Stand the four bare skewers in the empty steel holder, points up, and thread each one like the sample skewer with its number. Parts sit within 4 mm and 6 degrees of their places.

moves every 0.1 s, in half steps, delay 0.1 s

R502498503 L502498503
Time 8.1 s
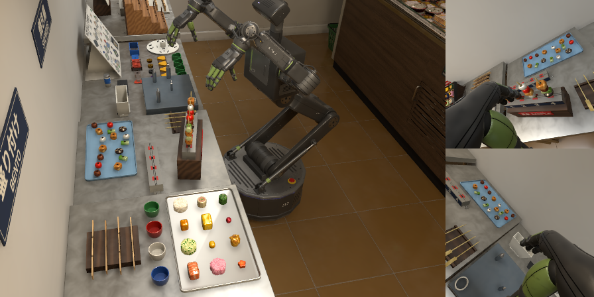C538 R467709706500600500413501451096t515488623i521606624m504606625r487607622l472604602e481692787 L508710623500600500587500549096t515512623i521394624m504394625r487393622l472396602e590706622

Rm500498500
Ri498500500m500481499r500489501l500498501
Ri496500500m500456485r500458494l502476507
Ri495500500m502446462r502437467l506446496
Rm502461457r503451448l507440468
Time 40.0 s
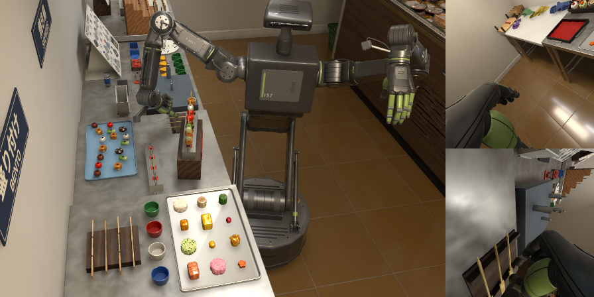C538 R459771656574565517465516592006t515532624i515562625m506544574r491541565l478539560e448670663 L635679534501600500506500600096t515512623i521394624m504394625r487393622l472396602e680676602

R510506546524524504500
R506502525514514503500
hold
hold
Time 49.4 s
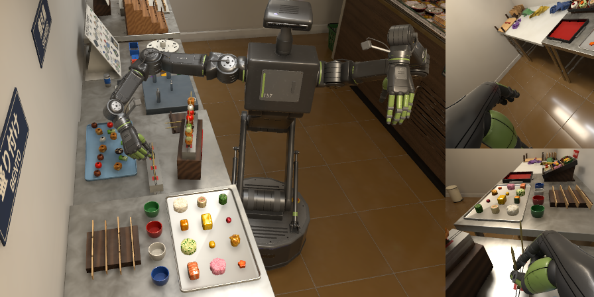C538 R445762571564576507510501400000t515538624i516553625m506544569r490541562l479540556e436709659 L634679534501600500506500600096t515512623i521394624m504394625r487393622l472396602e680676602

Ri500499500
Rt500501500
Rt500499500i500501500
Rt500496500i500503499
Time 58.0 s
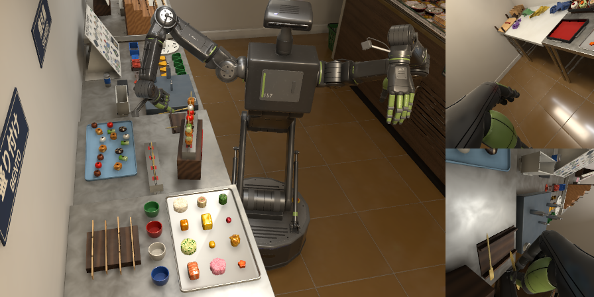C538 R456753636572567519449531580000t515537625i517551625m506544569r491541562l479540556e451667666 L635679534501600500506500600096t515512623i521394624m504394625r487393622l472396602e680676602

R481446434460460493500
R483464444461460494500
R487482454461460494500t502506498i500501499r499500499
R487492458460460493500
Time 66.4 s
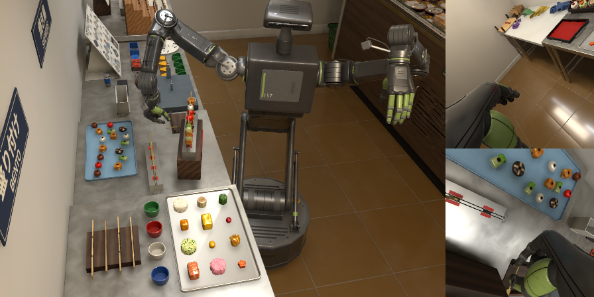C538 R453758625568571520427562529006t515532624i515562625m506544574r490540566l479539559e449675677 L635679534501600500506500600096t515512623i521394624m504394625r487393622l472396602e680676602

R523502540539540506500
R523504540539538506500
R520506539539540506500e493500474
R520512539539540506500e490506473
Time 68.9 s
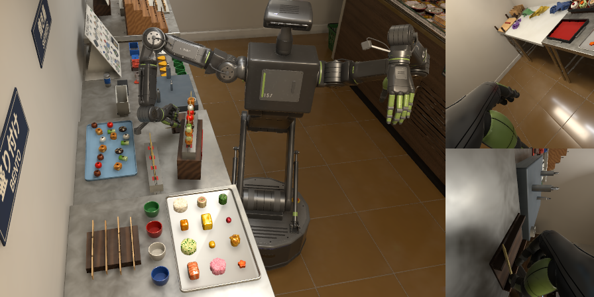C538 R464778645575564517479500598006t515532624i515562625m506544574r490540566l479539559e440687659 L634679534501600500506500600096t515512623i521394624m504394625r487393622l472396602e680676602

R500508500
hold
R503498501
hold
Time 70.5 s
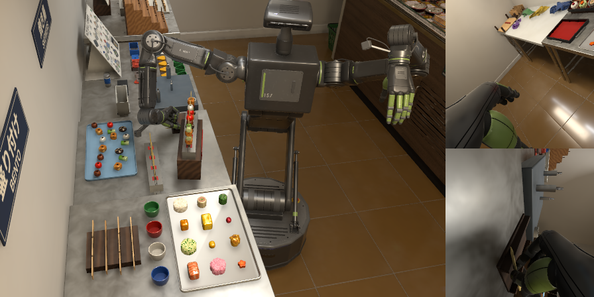C538 R464780645575565516479500598000t515539624i516553626m506544572r490540564l478539558e439689658 L634679534501600500506500600096t515512623i521394624m504394625r487393622l472396602e680676602

hold
hold
R501498502t502505499m500500499r500501499l500500499
hold
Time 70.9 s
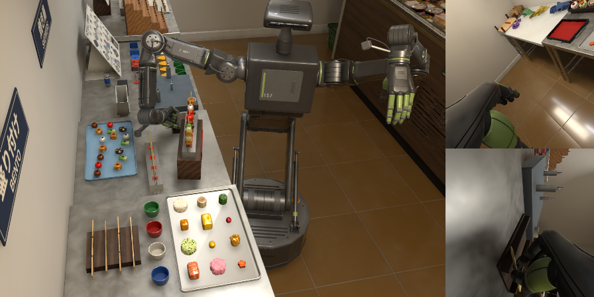C538 R464780645575565516479500598000t515540624i516554626m506544570r490540562l479540556e439689658 L634679534501600500506500600096t515512623i521394624m504394625r487393622l472396602e680676602

hold
hold
R501474502
R499448498497496499500
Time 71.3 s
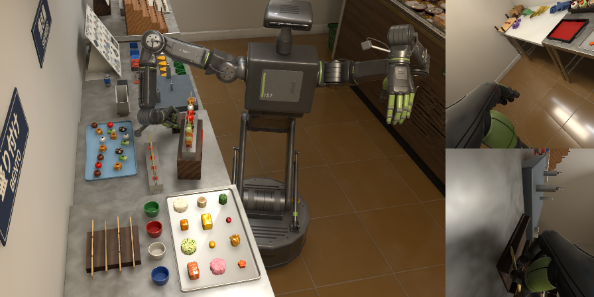C538 R464780645575564517479500598000t515539625i516554626m506544569r490541561l479540556e439689658 L634679534501600500506500600096t515512623i521394624m504394625r487393622l472396602e680676602

R490430480489488498500
R481424462479480497500
R470424446471470495500
R462428437463462495500
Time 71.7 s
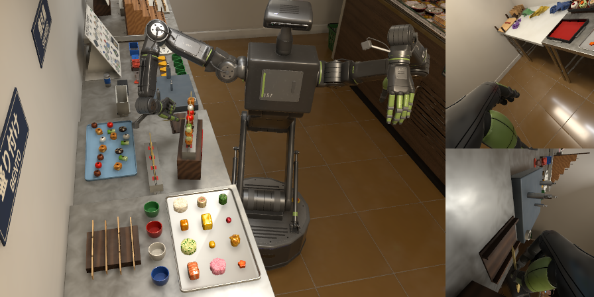C538 R461766640574565517468511594000t515539625i516554626m506544569r490541561l479540556e443679661 L635679534501600500506500600096t515512623i521394624m504394625r487393622l472396602e680676602

R463442438461460494500
R470456450460460493500e505500526
R478470462460460493500e505504530
R482478469460458493500
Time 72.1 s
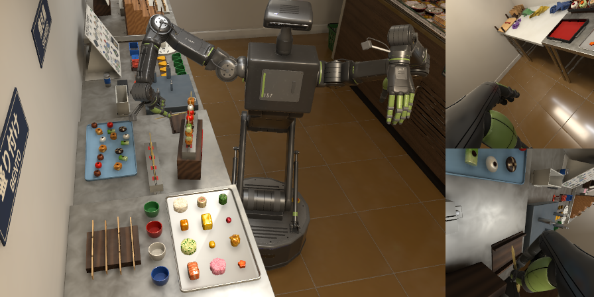C538 R453754628572567520444538574000t515539625i516554626m506544569r490541561l479540556e445677666 L634679534501600500506500600096t515512623i521394624m504394625r487393622l472396602e680676602

R484484472461458494500
R486488474459460495500
R488492477459460495500
R489494479461460494500
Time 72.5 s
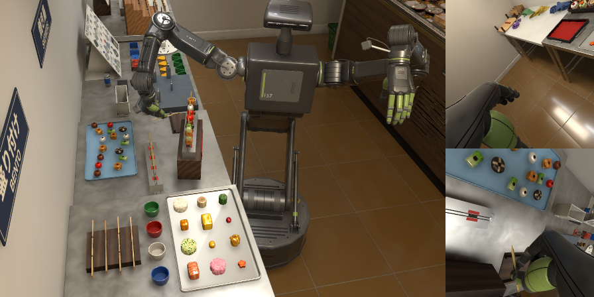C538 R450752622568570520429558539000t515539625i516554626m506544569r490541561l479540556e447677673 L635679534501600500506500600096t515512623i521394624m504394625r487393622l472396602e680676602

R489494479460458493500
R487494480460458493500
R488496481461460494500
R489498483459460495500
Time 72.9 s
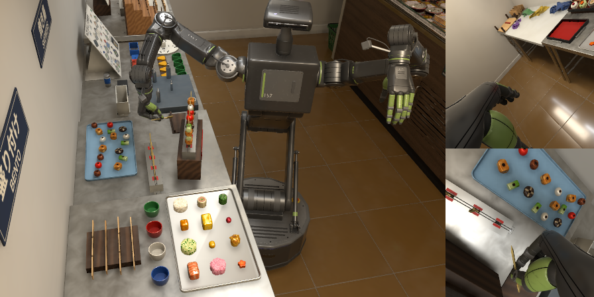C538 R447751617566572520426568498000t515539625i516554626m506544569r490541561l479540556e448680681 L635679534501600500506500600096t515512623i521394624m504394625r487393622l472396602e680676602

R491498482459460495500
R491496482461460494500
R489498483461458494500
R489498483461458494500
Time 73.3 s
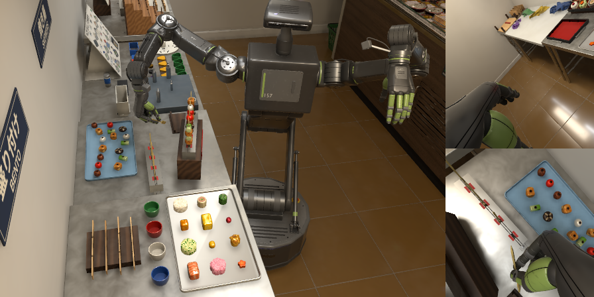C538 R444751613564575517436564457000t515539625i516554626m506544569r490541561l479540556e449685688 L635679534500600500506500600096t515512623i521394624m504394625r487393622l472396602e680676602

R489498483460460493500
R491498482460460493500
R491498482459458495500
R488498481459458495500
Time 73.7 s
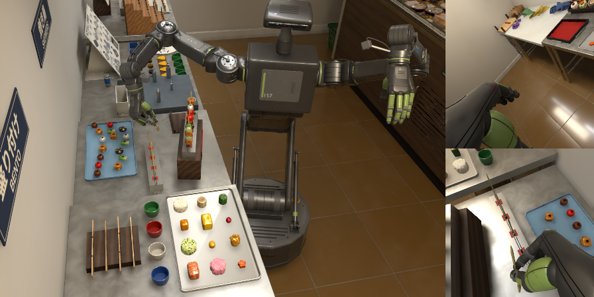C538 R442751609563576513458548423000t515539625i516554626m506544569r490541561l479540556e449694692 L634679534500600500506500600096t515512623i521394624m504394625r487393622l472396602e680676602

R488500481461460494500
R491500482461460494500
R491498482459458495500
R489498483461460494500
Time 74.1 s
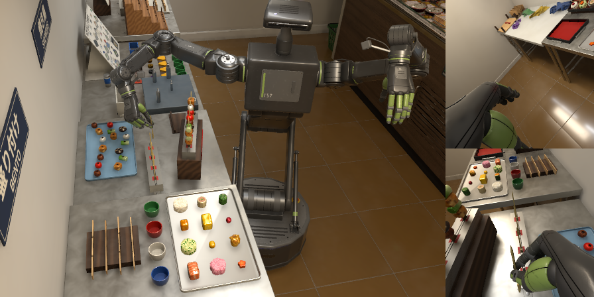C538 R439751605563577509486523404000t515539625i516554626m506544569r490541561l479540556e446703691 L634679534501600500506500600096t515512623i521394624m504394625r487393622l472396602e680676602

R490500485466466495500
R495500489475474497500
R498498494486484500500
hold
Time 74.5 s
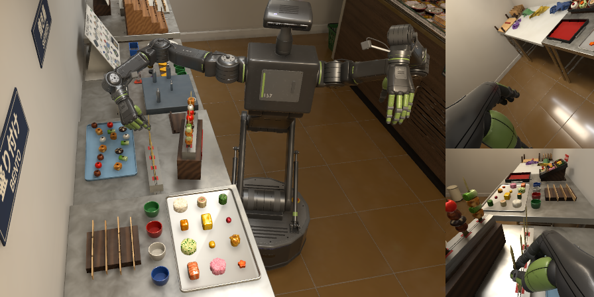C538 R437751602564576506509501400000t515539625i516554626m506544569r490541561l479540556e443710686 L634679534501600500506500600096t515512623i521394624m504394625r487393622l472396602e680676602

R503496501500500500500
hold
R503498501
R505500497499500498500
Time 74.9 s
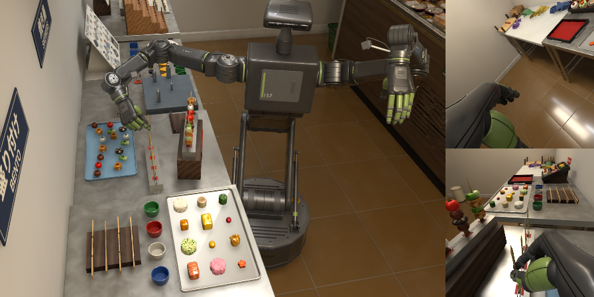C538 R437751602564577506510500400000t515539625i516554626m506544569r490541561l479540556e443710685 L634679534501600500506500600096t515512623i521394624m504394625r487393622l472396602e680676602

R508502495
R507504496499500498500
R503508498
R502510499
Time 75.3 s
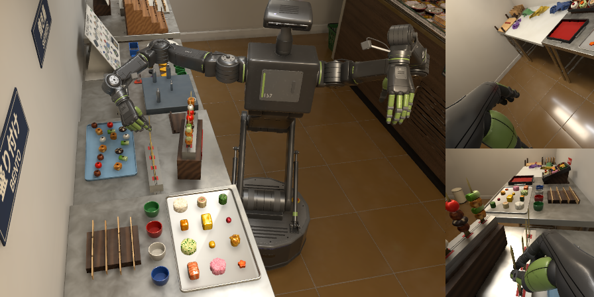C538 R438752601565576506510499400000t515539625i516554626m506544569r490541561l479540556e442711685 L634679534501600500506500600096t515512623i521394624m504394625r487393622l472396602e680676602

R503510501
R501510502
R501512502
hold
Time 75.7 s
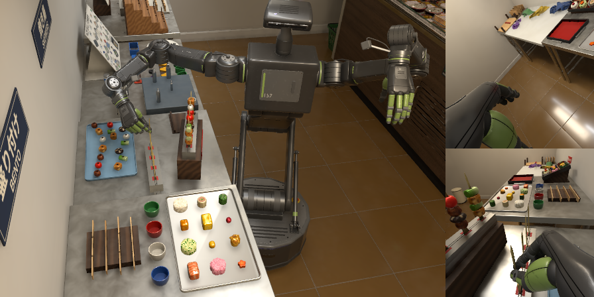C538 R438755602565576505510499400000t515539625i516554626m506544569r490541561l479540556e442711685 L634679534501600500506500600096t515512623i521394624m504394625r487393622l472396602e680676602

hold
hold
hold
R502510499
R500524500
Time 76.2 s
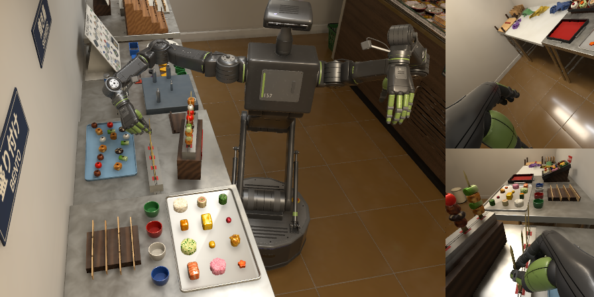C538 R438756602565576505510499400000t515539625i516554626m506544569r490541561l479540556e442711685 L634679534501600500506500600096t515512623i521394624m504394625r487393622l472396602e680676602

R501526502
R501522502
hold
R502502499
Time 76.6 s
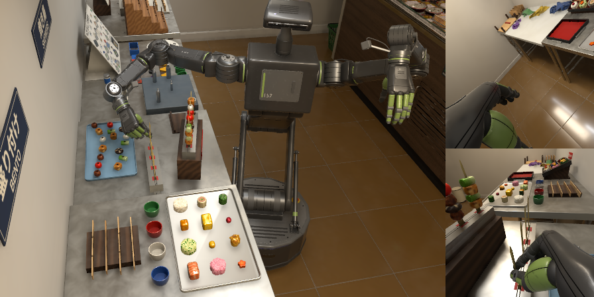C538 R438761602565576505510499400000t515539625i516554626m506544569r490541561l479540556e442711684 L634679534501600500506500600096t515512623i521394624m504394625r487393622l472396602e680676602

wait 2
Rt501504499i501496499
Rt500501500i500499500
Rt500499500i500501500
Rt500497500i499503500
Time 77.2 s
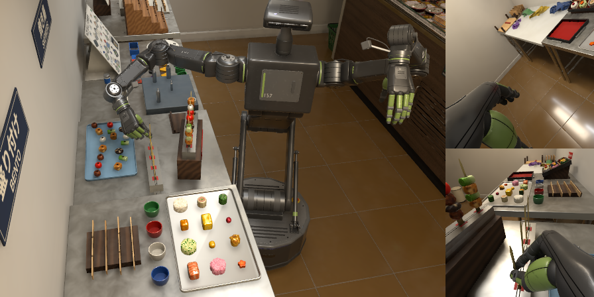C538 R438761602565576505510499400000t515539625i516554626m506544569r490541561l479540556e442711684 L634679534501600500506500600096t515512623i521394624m504394625r487393622l472396602e680676602

Rt500495500i499506500
R501492502t500484499i499519498m500500502r500500502l500500502
R501468502t500481499i499524498m500500504l500499502
R502442499t500487499i500516498m500500504r500500502l500499503
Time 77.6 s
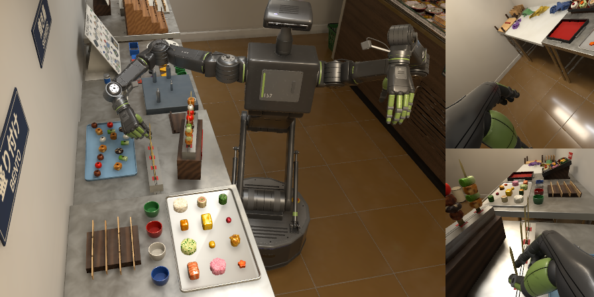C538 R438760602565576505510499400011t515528625i515563626m506544570r490541563l478540557e442711684 L634679534501600500506500600096t515512623i521394624m504394625r487393622l472396602e680676602

R503416498t500496500i500506500r500500502l500500502
R504398500r500500502l501500502
R503390501m500500501
R502388499r500499501
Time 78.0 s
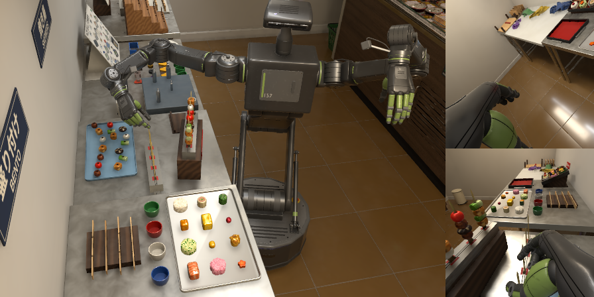C538 R438742602565576505510499400024t515520624i515574625m506544573r490541565l479539559e443710685 L634679534501600500506500600096t515512623i521394624m504394625r487393622l472396602e680676602

R502388499502500499500
R503394498
R503410498e490502473
R503432501
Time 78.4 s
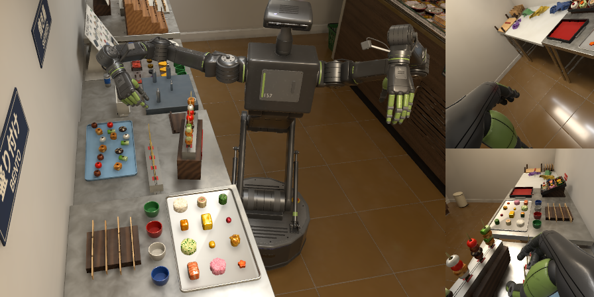C538 R438719602565576506510500400024t515520624i515574625m506544574r490540566l479539560e442707682 L634679534501600500506500600096t515512623i521394624m504394625r487393622l472396602e680676602

R503460501
hold
hold
hold
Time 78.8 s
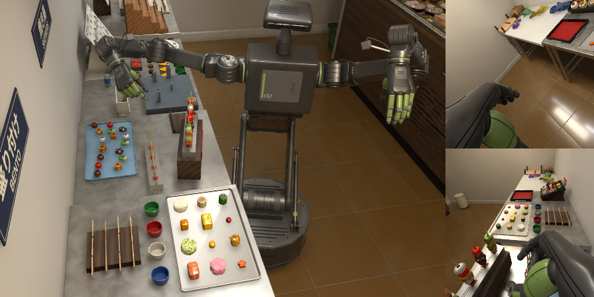C538 R438713602565576506510500400024t515520624i515574625m506544574r490540566l479539560e440708679 L634679534501600500506500600096t515512623i521394624m504394625r487393622l472396602e680676602

hold
R503494501e500496500 L503496501e503494501
R503484501e500484500 L503484501e503482501
R502468499e500468500 L502470499e501468502
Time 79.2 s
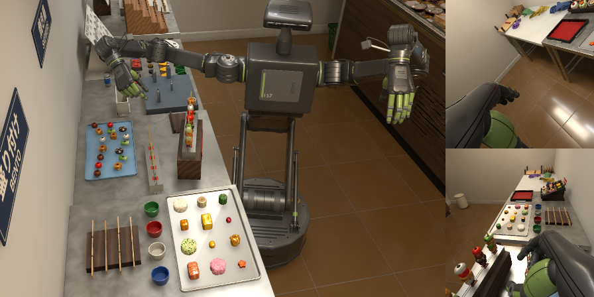C538 R438712602565576506510500400024t515520624i515574625m506544574r490540566l479539560e440708679 L634678534501600500506500600096t515512623i521394624m504394625r487393622l472396602e680676602

R502456499e499460498 L503458498e499460498
R503446501e500456496 L503446501e496452498
R503446501e498456497 L503448501e497452499
R503450501e499456498 L503452501e497454499
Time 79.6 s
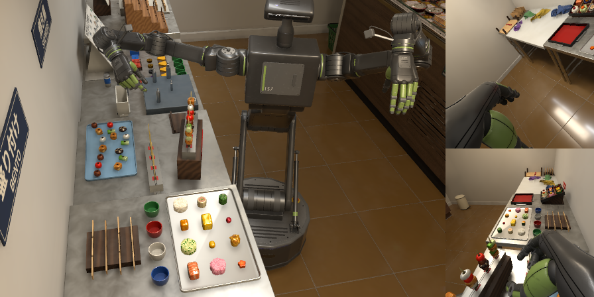C538 R438702602565576506510500400024t515520624i515574625m506544574r490540566l479539560e440700679 L634668534501600500506500600096t515512623i521394624m504394625r487393622l472396602e680668602

R503454501e499458498 L503456501e500458500
R503454501e499456498 L503456501e500458500
R503456501e500458500 L503460501e500458500
R503458501e500458500 L503460501e500460500
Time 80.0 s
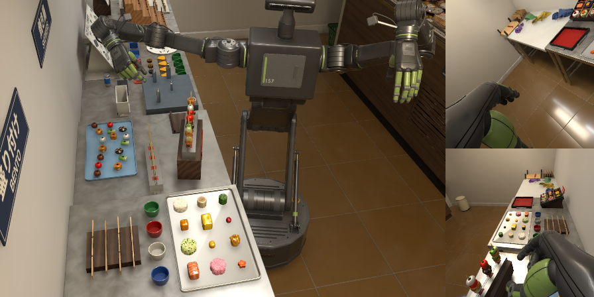C538 R438691602565576506510500400024t515520624i515574625m506544574r490540566l479539560e440688678 L634658534501600500506500600096t515512623i521394624m504394625r487393622l472396602e680656602

R503460501e500460500 L504460502e500460500
R503460501e500460500 L504460502e500462500
R503464501e501462502 L503464501e503464501
R504472502e502462506 L503474501e506468501
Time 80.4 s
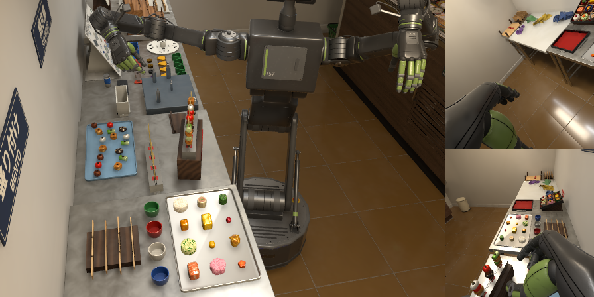C538 R438684602565576506510500400024t515520624i515574625m506544574r490540566l479539560e440682678 L634651534501600500506500600096t515512623i521394624m504394625r487393622l472396602e680649602

hold
hold
hold
hold
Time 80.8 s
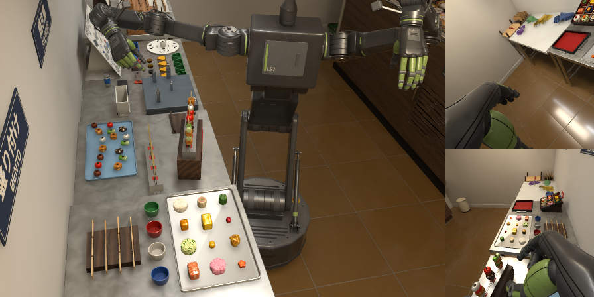C538 R438682602565576506510500400024t515520624i515574625m506544574r490540566l479539560e440677679 L634649534501600500506500600096t515512623i521394624m504394625r487393622l472396602e680646602

R501496502
B501499500
B509496501
B521490502
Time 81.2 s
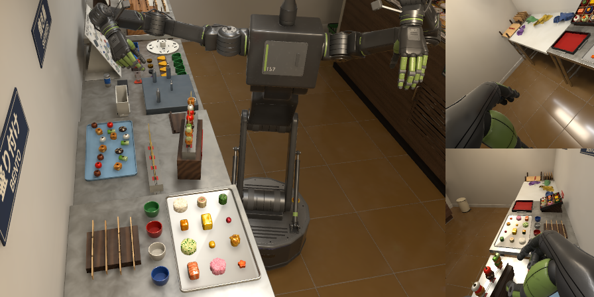C538 R438682601565576506510500400024t515520624i515574625m506544574r490540566l479539560e440677679 L634648534501600500506500600096t515512623i521394624m504394625r487393622l472396602e680646602

B532485503
B535483503
B529486502
B515493501
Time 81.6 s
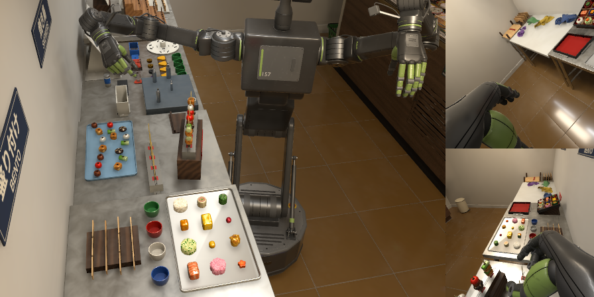C538 R431682587565576507511500401024t515520624i515574625m506544574r490540566l479539560e434677666 L628649521501600500505500600096t515512623i521394624m504394625r487393622l472396602e674646592

hold
hold
hold
hold
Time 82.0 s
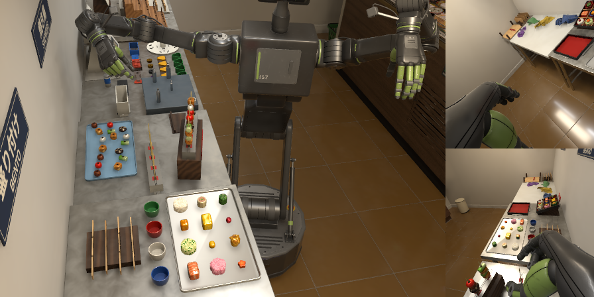C538 R431681587565576506511499401024t515520624i515574625m506544574r490540566l479539560e432677664 L629648522500600499505501600096t515512623i521394624m504394625r487393622l472396602e674646589

hold
hold
hold
hold
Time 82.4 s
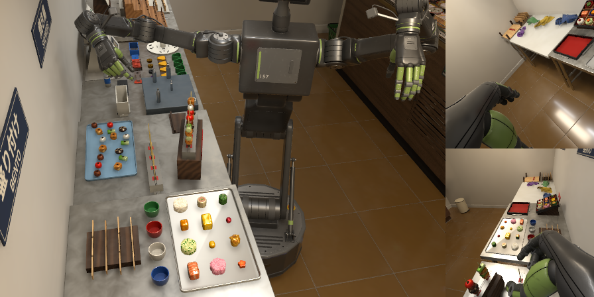C538 R430683585565576507511500401024t515520624i515574625m506544574r490540566l479539560e432677663 L627649519501600500505500600096t515512623i521394624m504394625r487393622l472396602e673645588

hold
R499522513499508503500t500495500i500505500 L504498507
R488552515502516506500t500490500i500510500
R480578520504524507500 L499500498
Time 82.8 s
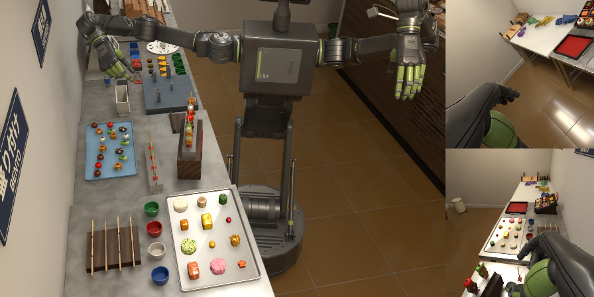C538 R429686587564577504507500400028t515517624i515577625m506544574r490540566l479539560e433677665 L627649520500600500505500600096t515512623i521394624m504394625r487393622l472396602e673646589

R477592527503528508500t500494500
R476598530504530510500
R477598531504532510500
R479598530502532511500
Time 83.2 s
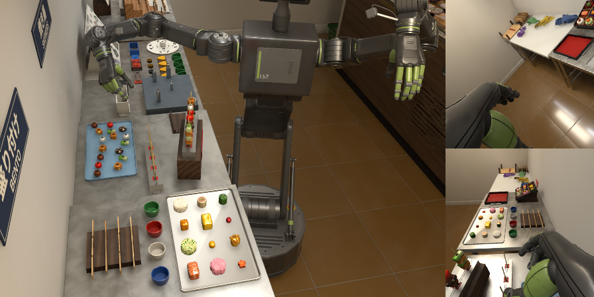C538 R424706591560580494486503401039t515510625i515584625m506544574r490540566l479539560e439678678 L627649520501600500505500600096t515512623i521394624m504394625r487393622l472396602e673645588

R478598528502530511500
R478598528504530510500
R478600528504530510500
R478600528505532511500
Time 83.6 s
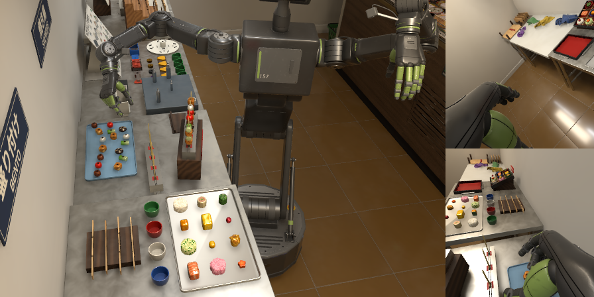C538 R419728597552584483464503407039t515510625i515584625m506544574r490540566l479539560e445680687 L627649520501600500505500600096t515512623i521394624m504394625r487393622l472396602e673645588

R478598526505532511500
R478598526504530510500
R477598527502530511500
R477598527502530511500
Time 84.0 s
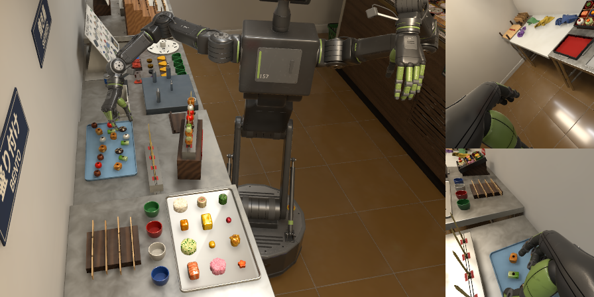C538 R413753603540588474441502419039t515510625i515584625m506544574r490540566l479539560e449684692 L627649520501600500505500600096t515512623i521394624m504394625r487393622l472396602e673645588

R478594526504530510500
R483580522504526510500
R488560515503520508500
R494532509
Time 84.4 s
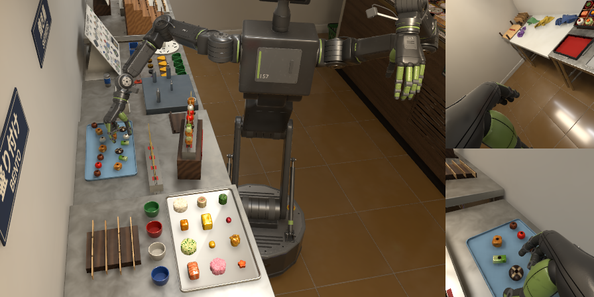C538 R409769607530590469428500431039t515510625i515584625m506544574r490540566l479539560e449687691 L627649520501600500505500600096t515512623i521394624m504394625r487393622l472396602e673645588

R498508504501504502500
hold
hold
R502498499
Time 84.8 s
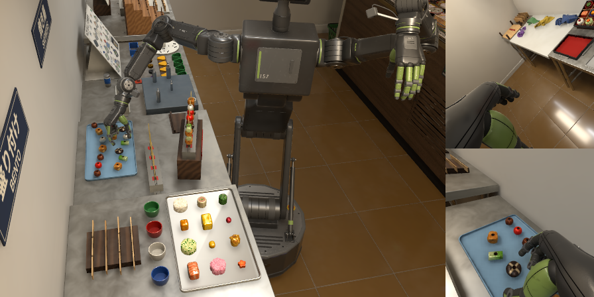C538 R408772607528591469426500433039t515510625i515584625m506544574r490540566l479539560e448687691 L627649520501600500505500600096t515512623i521394624m504394625r487393622l472396602e673645588

hold
R498504494504500495500t500506500i500495500
R489516483510500489500
R486524478511500488500t500505500i500495500
R488526481510500489500t500504500i500495500
